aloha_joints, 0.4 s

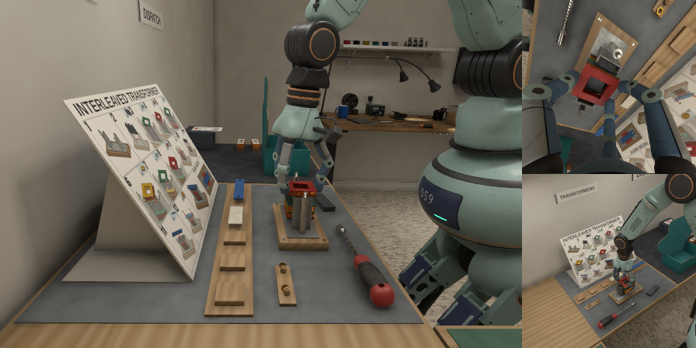R joints -10 24 115 -5 28 19, 434 80 101, 8 0 -100, 99 -7 8, 50, tips 0 -55 147, 19 12 149, -18 12 149. Torso joints 264. Base. Camera 575 658 311, -13 -94 -31, -99 13 3
[-0.183, 0.419, 2.007, -0.095, 0.496, 0.337, 0.35, 0.000, -0.055, 0.147, 0.019, 0.012, 0.149, -0.018, 0.012, 0.149, 0.264, 0.000, 0.000, 0.000]

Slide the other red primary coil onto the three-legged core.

[-0.173, 0.440, 1.993, -0.059, 0.505, 0.298, 0.25, 0.000, -0.048, 0.147, 0.015, 0.007, 0.148, -0.015, 0.008, 0.148, 0.264, 0.000, 0.000, 0.000]
